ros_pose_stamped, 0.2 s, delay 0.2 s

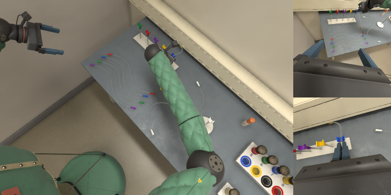R 891 144 138, 62 0 -78, 0 -100 0, 4. L 483 471 314, 71 -32 -63, -42 -91 -1, 110. Camera 423 -176 1006, 23 25 -94, 74 -67 0
right_pose: {position: {x: 0.8906, y: 0.1441, z: 0.1379}, orientation: {x: -0.944, y: 0.002, z: -0.329, w: 0.000}}
right_gripper: {position: 0.0040}
left_pose: {position: {x: 0.4827, y: 0.4708, z: 0.3144}, orientation: {x: 0.882, y: -0.195, z: 0.421, w: 0.087}}
left_gripper: {position: 0.1100}

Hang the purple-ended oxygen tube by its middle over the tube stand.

right_pose: {position: {x: 0.8904, y: 0.1438, z: 0.1385}, orientation: {x: -0.944, y: 0.002, z: -0.329, w: 0.000}}
right_gripper: {position: 0.0300}
left_pose: {position: {x: 0.4827, y: 0.4709, z: 0.3144}, orientation: {x: 0.881, y: -0.195, z: 0.422, w: 0.086}}
